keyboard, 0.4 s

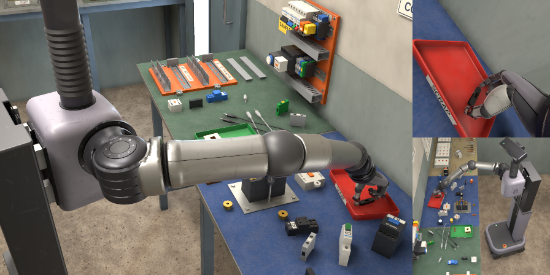R 424 775 870, 0 100 0, 94 0 35, 34, tips 13 7 104, 12 72 105, 6 37 62, -9 34 55. Base. Camera 792, 0 55 83, 100 0 0

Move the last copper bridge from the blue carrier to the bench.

> a10 r24 w2
